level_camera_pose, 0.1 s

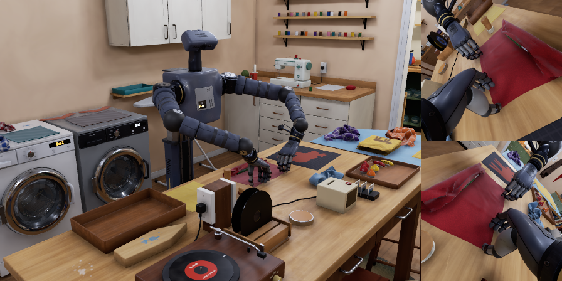R 193 719 1658, 0 100 0, 69 0 72, 44, tips 15 17 124, 21 76 125, 4 76 125, -12 77 122, -28 79 109. L 350 719 1820, 1 100 0, 69 -1 73, 44, tips 15 -17 125, 21 -76 125, 4 -76 125, -13 -77 121, -27 -79 110. Base. Camera 734, -1 30 95, 100 2 0
R548680665500600500569500572044t500500500i500500500m500500500r500500500l500500500 L588680705501600500569499573044t500500500i500500500m500500500r500500500l500500500 B500500500

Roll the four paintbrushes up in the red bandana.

R548681665499600499569501572036t500505500i500496500m500496500r500495500l500496500 L588680705501600501569499573035t500494500i500504500m500504500r500505500l500503500
